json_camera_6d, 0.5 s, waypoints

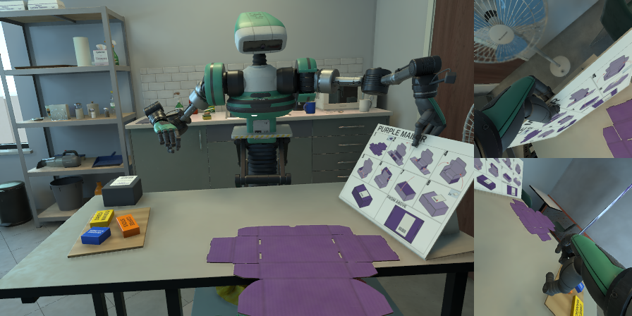R -228 -19 1148, 22 97 -4, 47 -14 -87, 30, tips 16 16 107, 16 77 108, 6 44 74, -10 40 66, -21 39 60. L 536 -42 918, -46 87 19, -89 -43 -17, 0, tips 16 -39 124, 22 -51 125, 5 -51 124, -13 -48 122, -27 -49 109. Base. Camera 456, -5 -97 -25
{"right": {"position": [-0.228, -0.019, 1.148], "rotation": [0.856, -0.171, 0.488, 0.469, -0.144, -0.872], "gripper": 0.030, "thumb": [0.016, 0.016, 0.107], "index": [0.016, 0.077, 0.108], "middle": [0.006, 0.044, 0.074], "ring": [-0.010, 0.040, 0.066], "little": [-0.021, 0.039, 0.060]}, "left": {"position": [0.536, -0.042, 0.918], "rotation": [0.071, 0.247, -0.966, -0.886, -0.429, -0.174], "gripper": 0.000, "thumb": [0.016, -0.039, 0.124], "index": [0.022, -0.051, 0.125], "middle": [0.005, -0.051, 0.124], "ring": [-0.013, -0.048, 0.122], "little": [-0.027, -0.049, 0.109]}, "base": [0.000, 0.000, 0.000]}

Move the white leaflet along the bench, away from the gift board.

{"right": {"position": [-0.228, -0.019, 1.148], "rotation": [0.856, -0.172, 0.488, 0.468, -0.144, -0.872], "gripper": 0.030, "thumb": [0.016, 0.016, 0.107], "index": [0.016, 0.077, 0.108], "middle": [0.006, 0.043, 0.075], "ring": [-0.010, 0.040, 0.066], "little": [-0.021, 0.039, 0.060]}, "left": {"position": [0.535, -0.036, 0.921], "rotation": [0.062, 0.248, -0.967, -0.887, -0.431, -0.167], "gripper": 0.002, "thumb": [0.016, -0.036, 0.123], "index": [0.023, -0.053, 0.125], "middle": [0.005, -0.054, 0.124], "ring": [-0.013, -0.051, 0.122], "little": [-0.027, -0.052, 0.109]}, "base": [0.000, 0.000, 0.000]}
